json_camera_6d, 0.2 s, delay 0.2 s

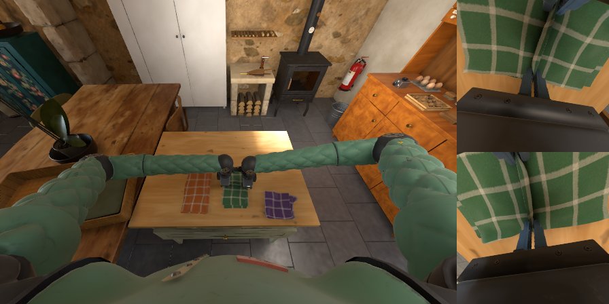R 97 195 895, -4 64 77, 4 -77 64, 7. L -11 187 901, 4 64 77, -4 77 -64, 7. Base. Head 0 50. Camera 1608, 0 -64 -77
{"right": {"position": [0.097, 0.195, 0.895], "rotation": [-0.998, -0.056, -0.001, 0.042, -0.768, 0.639], "gripper": 0.007}, "left": {"position": [-0.011, 0.187, 0.901], "rotation": [0.998, 0.006, -0.056, -0.040, 0.769, -0.638], "gripper": 0.007}, "base": [0.000, 0.000, 0.000], "head": [-0.002, 0.872]}

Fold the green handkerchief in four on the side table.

{"right": {"position": [0.097, 0.194, 0.894], "rotation": [-0.998, -0.057, -0.002, 0.043, -0.768, 0.640], "gripper": 0.002}, "left": {"position": [-0.012, 0.187, 0.900], "rotation": [0.999, 0.007, -0.054, -0.040, 0.768, -0.639], "gripper": 0.005}, "base": [0.000, 0.000, 0.000], "head": [-0.002, 0.872]}
